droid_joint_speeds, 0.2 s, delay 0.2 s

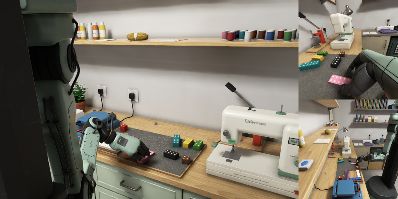R joints -20 1 106 -55 -98 129, 558 -41 60, 62 -22 -76, -31 -95 2, 26, tips 20 25 149, 20 88 151, 8 52 89, -13 48 79. Torso joints 643. Base. Camera -400 -419 632, 90 31 -29, 31 -95 -4

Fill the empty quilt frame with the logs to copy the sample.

[0.07, 0.07, -0.23, 0.03, 0.16, 0.09, 0.80, 0.000, 0.005, 0.000, 0.001, -0.013, 0.000, 0.000, 0.000, 0.000, 0.000, 0.000, 0.000, 0.000, 0.000, 0.000, 0.00]
